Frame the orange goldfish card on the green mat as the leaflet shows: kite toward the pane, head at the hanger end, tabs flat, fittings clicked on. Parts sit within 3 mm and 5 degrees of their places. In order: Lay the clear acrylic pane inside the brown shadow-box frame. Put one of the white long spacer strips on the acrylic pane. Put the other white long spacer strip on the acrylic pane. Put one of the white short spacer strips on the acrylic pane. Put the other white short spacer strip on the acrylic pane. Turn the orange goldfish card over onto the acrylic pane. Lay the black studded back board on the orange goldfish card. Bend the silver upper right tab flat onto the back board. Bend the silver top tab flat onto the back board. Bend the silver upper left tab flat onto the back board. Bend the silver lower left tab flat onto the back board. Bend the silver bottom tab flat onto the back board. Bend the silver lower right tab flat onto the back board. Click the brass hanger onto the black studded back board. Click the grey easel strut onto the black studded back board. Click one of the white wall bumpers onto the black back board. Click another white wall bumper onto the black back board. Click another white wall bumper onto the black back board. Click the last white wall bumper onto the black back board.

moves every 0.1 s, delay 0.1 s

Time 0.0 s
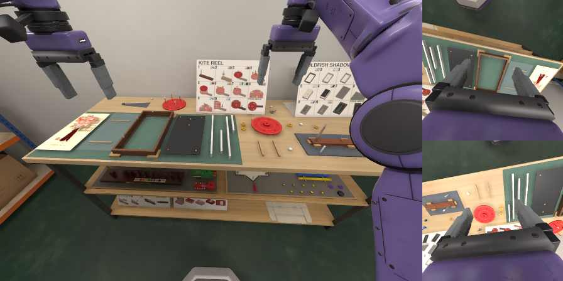C541 R549538354501600500400501502094e558523281 L423539336500600500400500502094e438507257 E501542

hold
R500498500e500498500 L500498500
R500494500e500494500 L500494500e500494500
R500487500e500487500 L500487500e500487500
R500480500e500480500 L500480500e500480500
R500472500e499478503 L500473500e500475501
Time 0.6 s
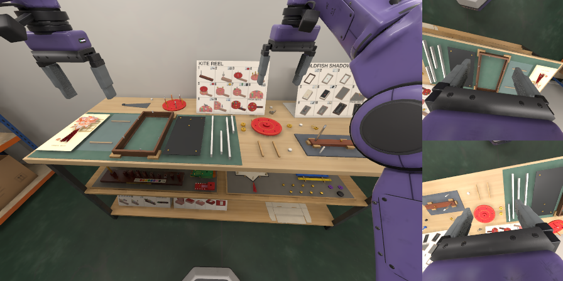C541 R549538354501600500400501502094e558523281 L423539336500600500400500502094e438507257 E501542

R500467500e498481508 L500467499e499473502
R500467500e497481508 L500466500e499473502
R500470500e498478505 L500469500e499473501
R500472500e499475502 L500473500e499473500
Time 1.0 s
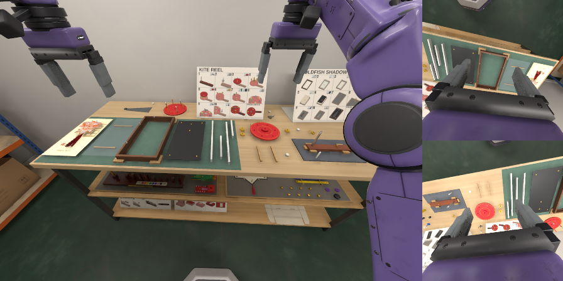C541 R549537354501600500400501502094e558524283 L423538336500600500400500502094e438506257 E501542

R500473500e500474501 L500473500e500473500
R500473500e500474500 L500473500e500473500
R500473500e500473500 L500473500e500473500
R500473500e500473500 L500474500e500473500
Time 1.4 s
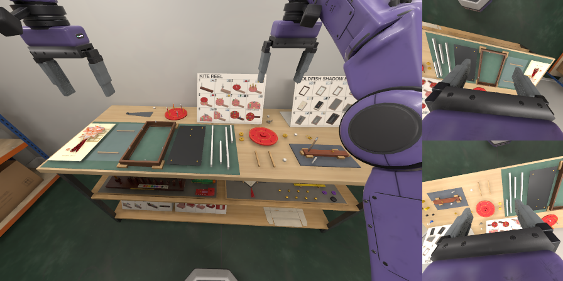C541 R549536354501600500400501502094e558526284 L423538336500600500400500502094e438508257 E501542

R500474500e500472499 L500474500e500473499
R500473500e500473500 L500473500e500473500
R500473500e500472499 L500473499e500473499
R500473500e500472499 L500474500e500473499
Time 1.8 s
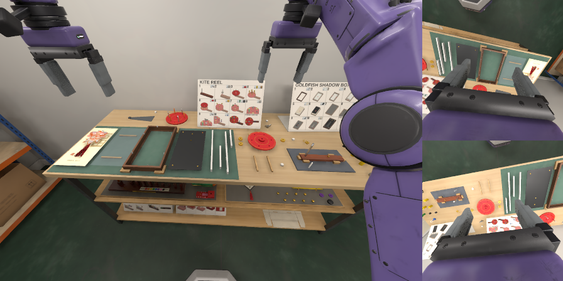C541 R549536354501600500400501503094e558526283 L423538336500600500400500502094e438508257 E501542

R500474500e500472499 L500474500e500473499
R500476500e501470496 L500476500e501473499
R500480500e503467492 L500480500e502474498
R500487500e503475493 L500487499e502481498
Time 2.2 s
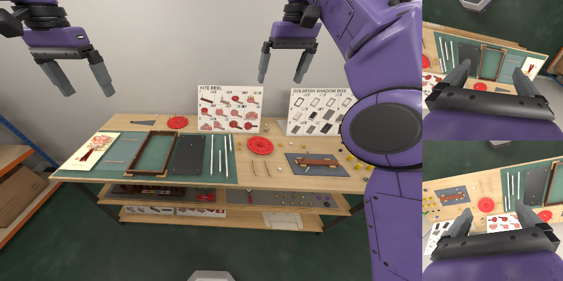C541 R549537354501600500400501502094e558525283 L423538336500600500400500502094e438508257 E501542

Re502487496
hold
hold
L500500501
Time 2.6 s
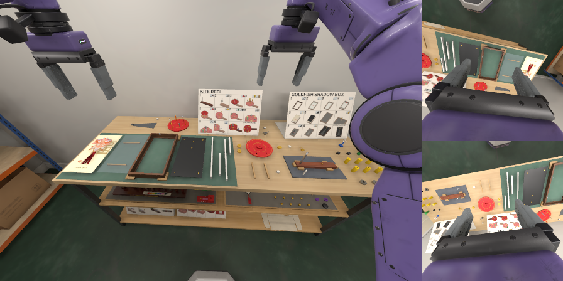C541 R549538354501600500400501502094e558524282 L423540336500600500400500502094e438507257 E501542

hold
hold
hold
B500500504
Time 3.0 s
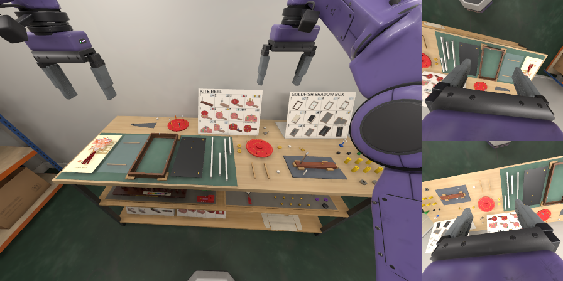C541 R549538354501600500400501502094e559524281 L423540336500600500400500502094e438507257 E501542

B500500512
B500500522
B500500531
L498500499 B500500539
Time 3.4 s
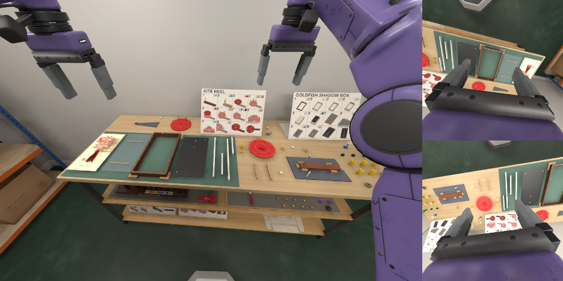C541 R549538354501600500400501502094e558524281 L423540336500600500400500502094e438507257 E501542

R498500500 B500500547
L499499499 B500500555
L499499499 B500500561
B500500567
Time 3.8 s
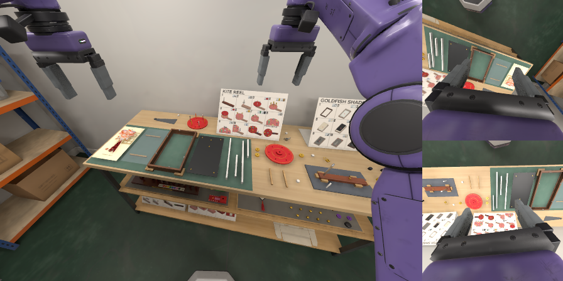C541 R549538354501600500400501502094e557524283 L423540336500600500400500502094e437507255 E501542

B500500572
R499499499 L499500499 B500500577
L499500499 B500500580
R499499500 B500500583
